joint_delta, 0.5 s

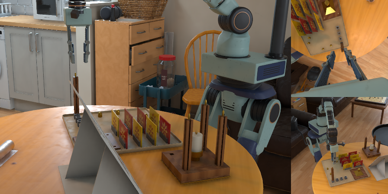R joints 23 47 -9 62 7 72 -99, 584 -292 257, -1 1 -100, 93 -37 -1, 36. Torso joints 382. Base. Camera 1332 952 535, -63 -72 -29, -76 65 2

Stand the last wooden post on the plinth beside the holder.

R518538503474501483487500 B500500500
